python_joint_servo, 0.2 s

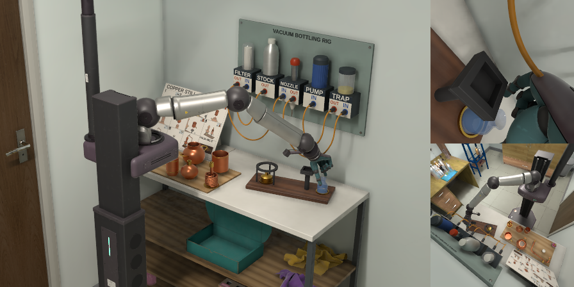R joints 46 82 7 44 -137 -26 75, 652 -453 84, 11 -34 -94, 96 29 1, 53, tips 15 0 124, 15 93 125, 7 43 74, -10 40 66, -21 39 59. Torso joints 844. Base. Camera -1631 -1690 1354, 72 57 -40, 63 -78 1
arm.servo_j([0.795, 1.435, 0.130, 0.762, -2.396, -0.453, 1.313])
arm.gripper.move(0.053)
arm.move_thumb(0.015, 0.000, 0.124)
arm.move_index(0.015, 0.093, 0.125)
arm.move_middle(0.007, 0.043, 0.074)
arm.move_ring(-0.010, 0.040, 0.066)
arm.move_little(-0.021, 0.039, 0.059)
torso.move(0.844)
base.move(0.000, 0.000, 0.000)

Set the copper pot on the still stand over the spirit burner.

arm.servo_j([0.792, 1.332, 0.124, 0.863, -2.385, -0.462, 1.307])
arm.move_middle(0.006, 0.043, 0.073)
arm.move_ring(-0.010, 0.040, 0.065)
